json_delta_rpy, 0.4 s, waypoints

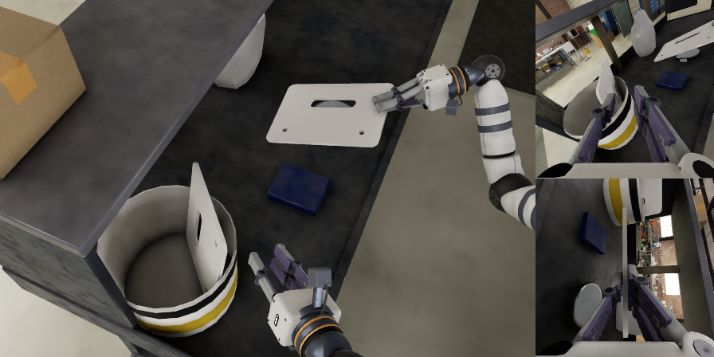R 495 -439 168, 78 56 -27, 31 3 95, 6. L 550 46 258, 71 -60 -38, -71 -60 -37, 30. Camera 419 351 962, 23 -52 -82, -91 -41 1

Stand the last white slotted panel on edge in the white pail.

{"right": {"position": {"x": -16.2, "y": 92.0, "z": 44.8}, "rotation": {"roll": 0.9, "pitch": -1.2, "yaw": 6.4}, "grip": 0.00}, "left": {"position": {"x": -60.2, "y": -92.4, "z": -4.5}, "rotation": {"roll": 16.8, "pitch": -20.0, "yaw": -16.2}}}
